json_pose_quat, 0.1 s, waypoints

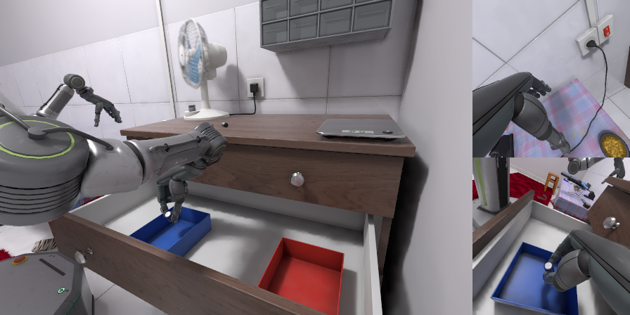R 358 -528 534, -20 4 -98, 15 99 1, 6, tips 18 39 148, 18 73 150, 8 53 75, -12 51 67, -26 50 61. L 729 265 721, 0 0 -100, -100 0 0, 114, tips 18 13 147, 25 -124 148, 5 -125 149, -15 -125 145, -33 -123 122. Camera -29 -967 864, 83 46 -30, 47 -88 -6
{"right": {"position": [0.358, -0.528, 0.534], "rotation": [0.101, -0.075, -0.992, -0.012], "gripper": 0.006, "thumb": [0.018, 0.039, 0.148], "index": [0.018, 0.073, 0.150], "middle": [0.008, 0.053, 0.075], "ring": [-0.012, 0.051, 0.067], "little": [-0.026, 0.050, 0.061]}, "left": {"position": [0.729, 0.265, 0.721], "rotation": [0.000, -0.707, 0.707, 0.001], "gripper": 0.114, "thumb": [0.018, 0.013, 0.147], "index": [0.025, -0.124, 0.148], "middle": [0.005, -0.125, 0.149], "ring": [-0.015, -0.125, 0.145], "little": [-0.033, -0.123, 0.122]}}

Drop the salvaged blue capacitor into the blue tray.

{"right": {"position": [0.358, -0.527, 0.487], "rotation": [0.094, -0.079, -0.992, -0.005], "gripper": 0.000, "thumb": [0.019, 0.053, 0.143], "index": [0.020, 0.059, 0.145], "middle": [0.007, 0.053, 0.075]}, "left": {"position": [0.728, 0.265, 0.721]}}
